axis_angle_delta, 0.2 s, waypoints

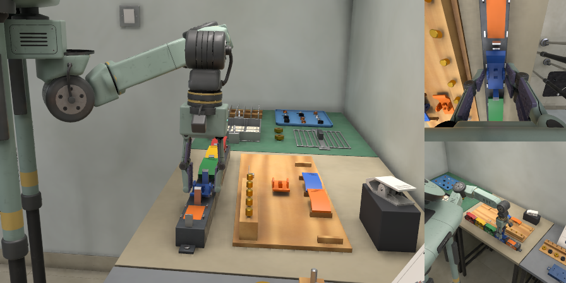R 480 -330 58, -1 -1 -100, -93 36 1, 44. Base. Camera 287 -1147 350, 24 94 -25, 97 -25 1

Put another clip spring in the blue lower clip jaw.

position: 0.1 0.1 2.3
base: 0.0 0.0 0.0
